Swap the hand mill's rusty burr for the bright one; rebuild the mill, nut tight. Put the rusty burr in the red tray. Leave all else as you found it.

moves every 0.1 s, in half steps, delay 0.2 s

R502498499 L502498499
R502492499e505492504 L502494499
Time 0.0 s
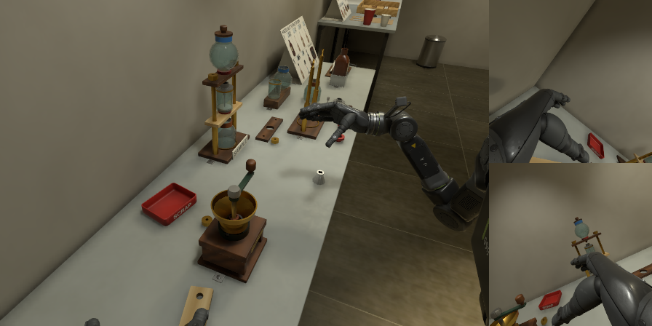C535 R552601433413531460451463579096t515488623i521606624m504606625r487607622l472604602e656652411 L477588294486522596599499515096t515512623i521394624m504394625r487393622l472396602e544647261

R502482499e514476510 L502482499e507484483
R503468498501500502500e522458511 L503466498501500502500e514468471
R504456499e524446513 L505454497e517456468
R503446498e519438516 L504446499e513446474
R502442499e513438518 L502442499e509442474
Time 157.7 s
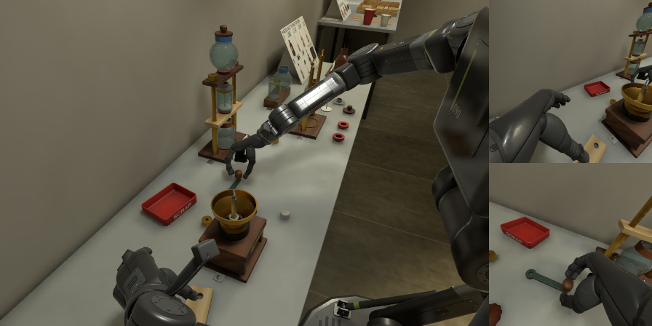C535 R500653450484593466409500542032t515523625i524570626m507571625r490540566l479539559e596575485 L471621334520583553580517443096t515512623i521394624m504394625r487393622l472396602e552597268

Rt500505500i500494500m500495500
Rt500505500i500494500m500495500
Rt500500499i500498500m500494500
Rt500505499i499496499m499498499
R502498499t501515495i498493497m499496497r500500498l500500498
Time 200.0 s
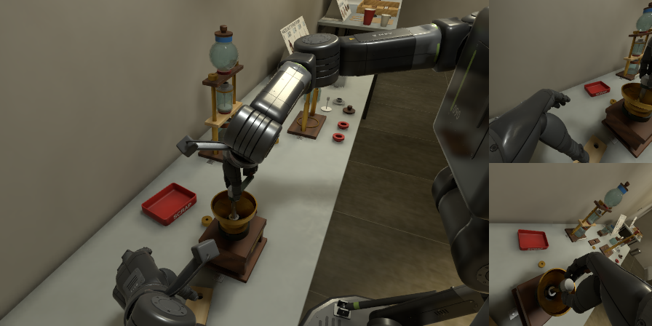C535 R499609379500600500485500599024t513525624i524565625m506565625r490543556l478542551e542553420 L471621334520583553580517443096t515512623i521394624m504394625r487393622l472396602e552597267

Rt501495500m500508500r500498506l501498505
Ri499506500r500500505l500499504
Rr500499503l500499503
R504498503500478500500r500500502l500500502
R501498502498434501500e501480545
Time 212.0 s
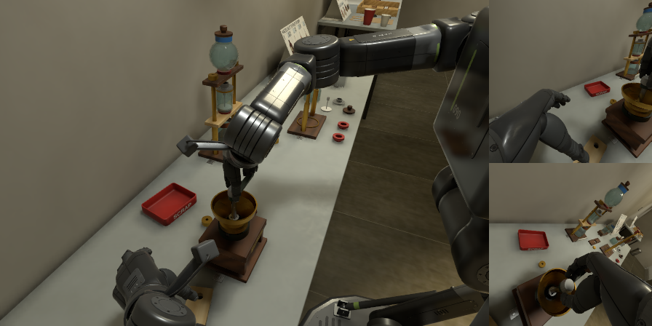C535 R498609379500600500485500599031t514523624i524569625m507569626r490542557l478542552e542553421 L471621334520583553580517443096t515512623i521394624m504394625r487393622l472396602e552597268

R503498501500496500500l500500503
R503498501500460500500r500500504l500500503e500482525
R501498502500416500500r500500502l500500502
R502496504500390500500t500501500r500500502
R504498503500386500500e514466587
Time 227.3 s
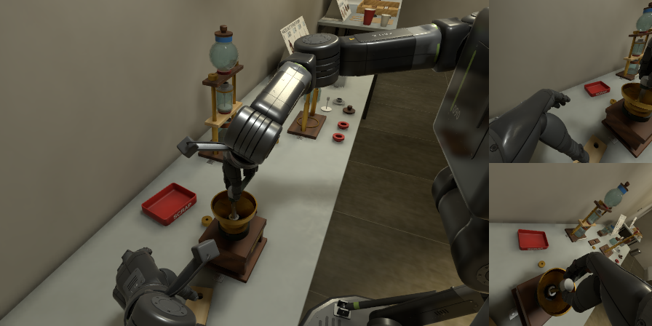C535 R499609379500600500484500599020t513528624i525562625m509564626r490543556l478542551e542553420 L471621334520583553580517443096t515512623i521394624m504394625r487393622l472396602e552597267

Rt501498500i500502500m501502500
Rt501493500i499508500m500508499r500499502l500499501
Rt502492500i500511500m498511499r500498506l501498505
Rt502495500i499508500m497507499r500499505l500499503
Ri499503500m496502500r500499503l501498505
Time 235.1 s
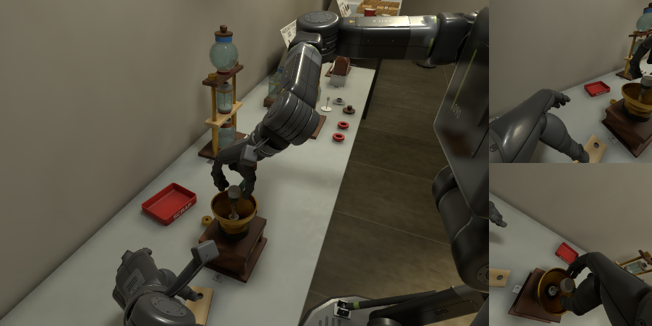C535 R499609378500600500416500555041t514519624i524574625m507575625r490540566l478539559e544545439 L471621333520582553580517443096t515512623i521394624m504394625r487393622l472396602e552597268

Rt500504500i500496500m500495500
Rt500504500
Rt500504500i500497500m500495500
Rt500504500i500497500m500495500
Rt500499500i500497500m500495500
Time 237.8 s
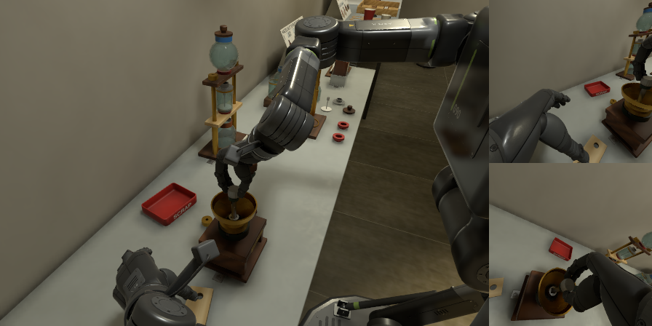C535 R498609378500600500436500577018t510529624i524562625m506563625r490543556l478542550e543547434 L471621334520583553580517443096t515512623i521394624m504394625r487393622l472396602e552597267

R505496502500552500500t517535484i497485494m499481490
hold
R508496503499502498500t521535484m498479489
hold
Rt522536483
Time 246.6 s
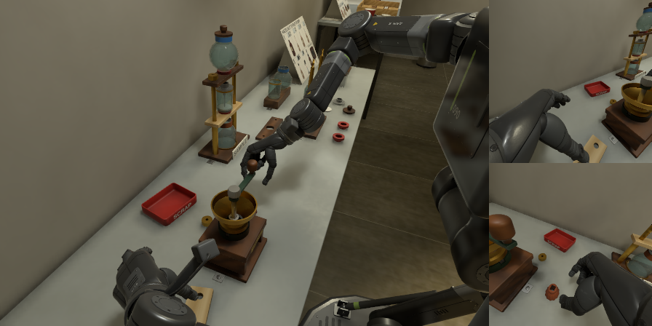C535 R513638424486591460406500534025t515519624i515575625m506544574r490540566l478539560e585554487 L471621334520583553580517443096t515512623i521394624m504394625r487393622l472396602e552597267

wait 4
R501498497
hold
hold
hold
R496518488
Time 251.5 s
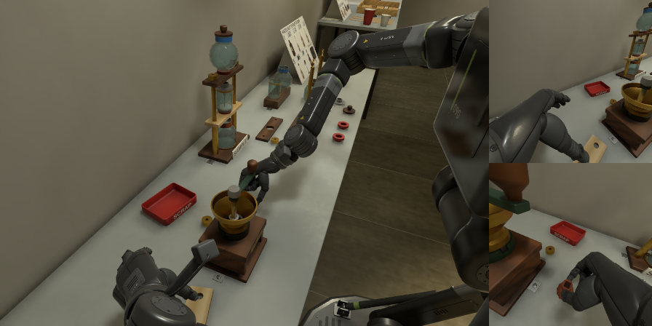C535 R509652416486591460406500534008t515529624i516561625m507544563r490541557l479540552e579566480 L471621334520583553580517443096t515512623i521394624m504394625r487393622l472396602e552597268

R479442502500502500500r500502499l500501500e484458504
R456440503500504500500e469454493
R429448506500510500500e459462481
R410462509500514500500e452474469
R401470509500518500500e447482458
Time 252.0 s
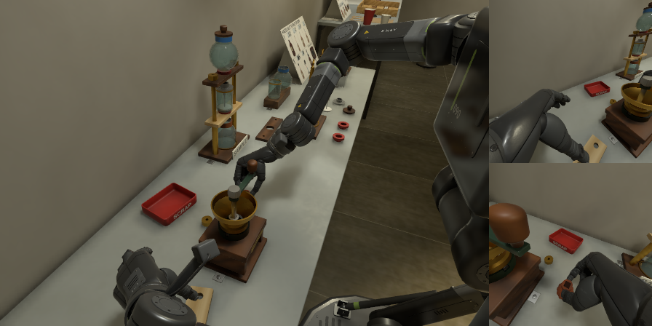C535 R504642417485591460407500536009t515529624i516561625m507545562r490543556l478542551e576558480 L471621334520583553580517443096t515512623i521394624m504394625r487393622l472396602e552597267

R400476511500522500500e446488452
R401480513501528502500e447496446
R401482513501530502500e448500439
R403484512501530502500e449504432
R410488513500528500500e452508430
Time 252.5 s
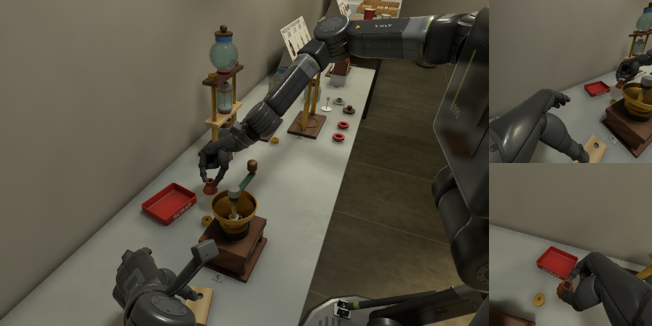C535 R478635419479591464415501552009t515529624i516561625m507545562r490543556l478542551e563554470 L471621334520583553580517443096t515512623i521394624m504394625r487393622l472396602e552597267

R430492512500524500500e464510440
R453494509501516502500
R476494506501510502500
hold
hold
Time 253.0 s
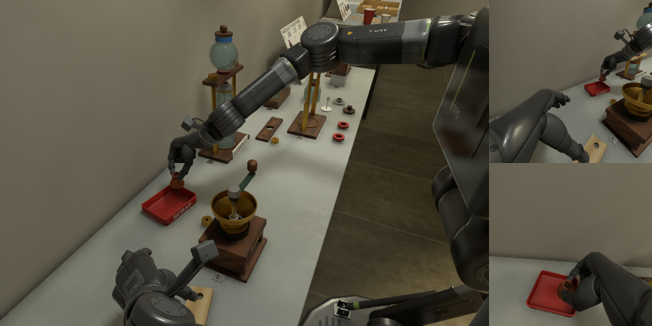C535 R457633422471591469428501569009t515529624i516561625m507545562r490543556l478542551e552556454 L471621333520583553580517443096t515512623i521394624m504394625r487393622l472396602e552597267

hold
hold
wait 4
R502496504
hold
hold
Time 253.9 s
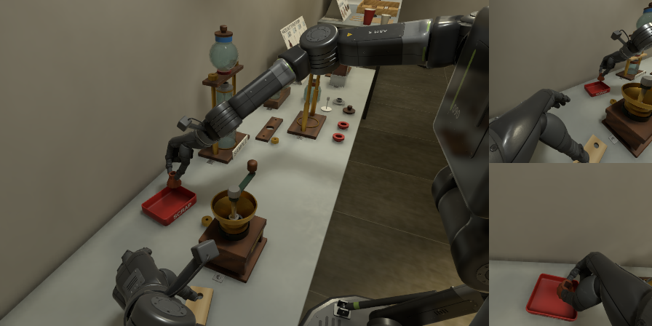C535 R456633422470591470429500571009t515529624i516561625m507545562r490543556l478542551e551556453 L471621334520583553580517443096t515512623i521394624m504394625r487393622l472396602e552597267

hold
R499514503
R497532504
R496550502
R496558502
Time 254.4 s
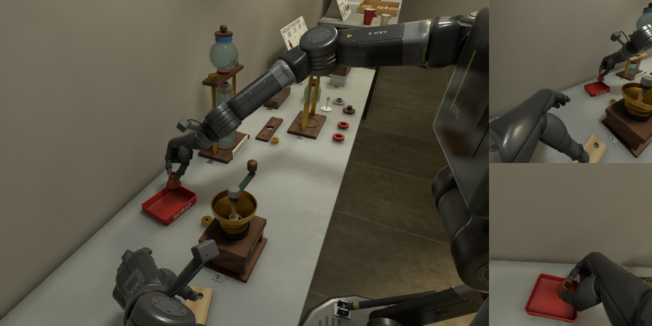C535 R455634423470591470429500571009t515529624i516561625m507545562r490543556l478542551e551557452 L471621334520583553580517443096t515512623i521394624m504394625r487393622l472396602e552597267

R499556503e498536465
R503544501
R503530501
R503522501
R503510501
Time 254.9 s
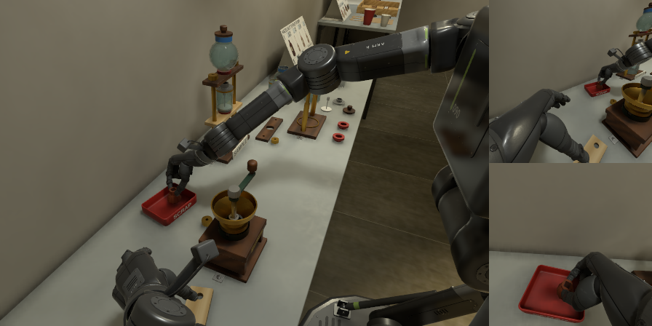C535 R454649423470591470429501571009t515529624i516561625m507545562r490543556l478542551e551566445 L471621334520583553580517443096t515512623i521394624m504394625r487393622l472396602e552596267

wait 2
Rt502512497i502488497
Rt500504499i500496499
Rt500499500i500501500
Rt500499500
Rt500498500i500502500
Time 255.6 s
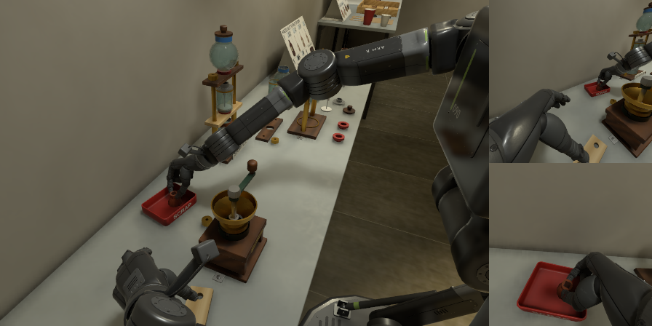C535 R454651423470591470429500571010t515529624i516562625m507545562r490543556l478542551e551569443 L471621334520583553580517443096t515512623i521394624m504394625r487393622l472396602e552597267

Rt500498500i500502500
Rt500495500i500506500m500500502r500499501l500499501
Rt500492500i500510500m500499506r500499502l500500503
Rr500498506l500499504
Ri500506500m500500506r500499504l501497504
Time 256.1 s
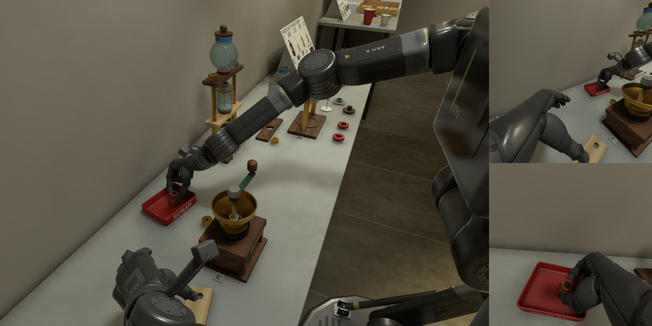C535 R454651423470591470429500571017t515524624i516567625m507545563r490542556l478541552e551569443 L471621334520583553580517443096t515512623i521394624m504394625r487393622l472396602e552597267

Rm500500506r500498504l501498505
Rr500498503l501499503
Rm500500503r500499503
Rl500500502
Rm500500501r500501502
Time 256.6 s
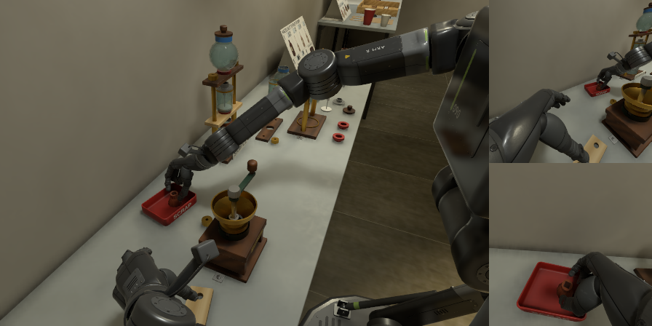C535 R454651423470591470429500571026t515518624i515575625m507544573r490539564l479539558e551569443 L471621334520583553580517443096t515512623i521394624m504394625r487393622l472396602e552597267

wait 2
R501478502
R504456503r500500501
R513436502
R529430499e505446554
R551430498
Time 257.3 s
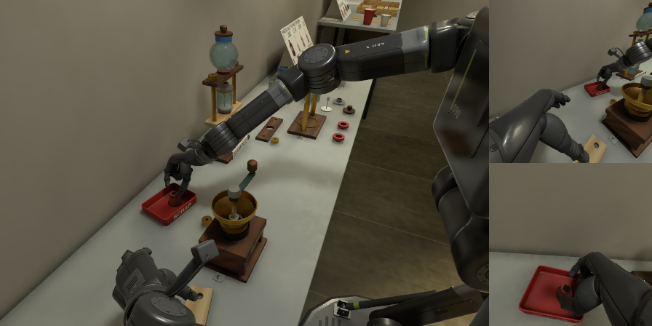C535 R455646423470591470429500571026t515518624i515575625m507544574r490540566l478539560e551566445 L471621334520583553580517443096t515512623i521394624m504394625r487393622l472396602e552597267

R570436500
R576440499
R573446498e530460554
R560458498e522466538
R542472498
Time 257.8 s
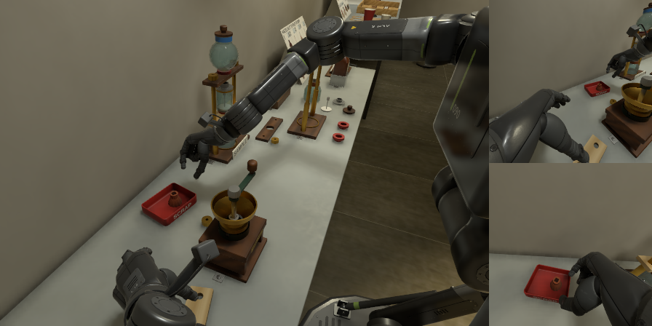C535 R467630423470590470429500571026t515518624i516575625m507544574r490540566l478539560e557553463 L471621334520583553580517443096t515512623i521394624m504394625r487393622l472396602e552597267

R524486499
hold
hold
hold
hold
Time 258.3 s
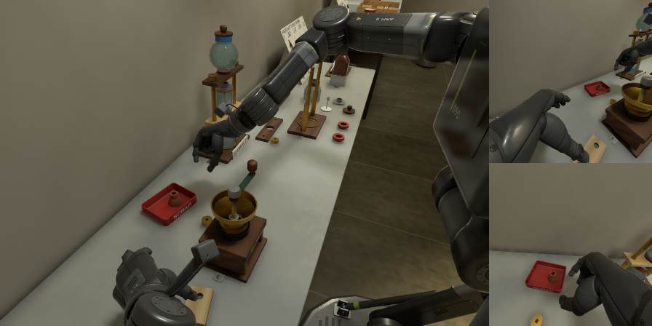C535 R477624422470591470429500571026t515518624i516575625m507544574r490540566l478539560e561548469 L471621334520583553580517443096t515512623i521394624m504394625r487393622l472396602e552597267

hold
hold
hold
hold
hold
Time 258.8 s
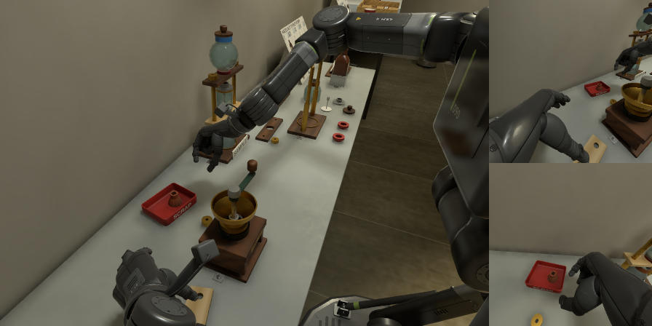C535 R477624422470591470429500571026t515518624i516575625m507544574r490540566l478539560e561548469 L471621334520583553580517443096t515512623i521394624m504394625r487393622l472396602e552597267

hold
hold
hold
hold
hold
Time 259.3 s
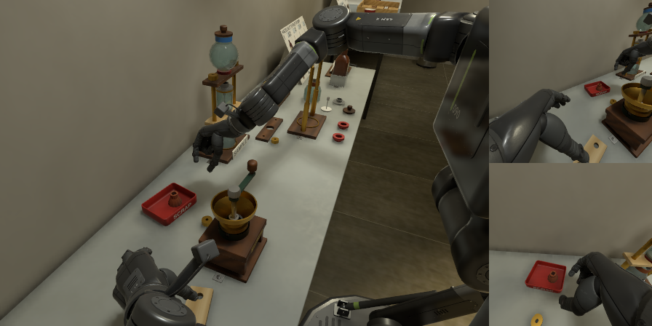C535 R477624422470591470429500571026t515518624i516575625m507544574r490540566l478539560e561548469 L471621334520583553580517443096t515512623i521394624m504394625r487393622l472396602e552597267

done
